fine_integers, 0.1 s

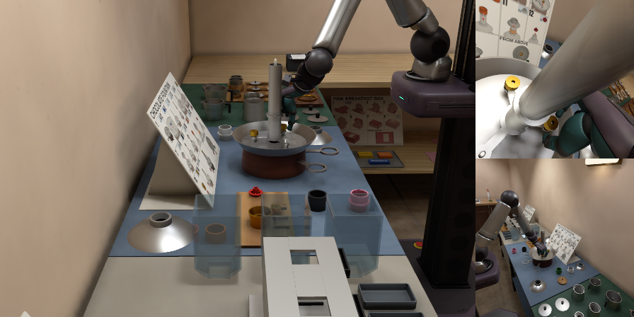R 517 100 121, 0 0 -100, 67 -74 0, 36, tips 14 21 124, 26 72 125, 6 72 125, -10 41 61, -22 40 55. Base. Camera 658 1598 642, 0 -92 -39, -100 0 -1
51679,9960,12145,-29254,-11362,-20,3566,1435,2099,12446,2558,7162,12513,580,7169,12539,-966,4090,6149,-2180,3984,5522,0,0,0

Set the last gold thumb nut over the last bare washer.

51590,9919,12271,-29251,-11365,-13,3451,1481,2157,12457,2458,7147,12512,585,7142,12533,-968,4136,6428,-2159,3971,5687,2,7,0
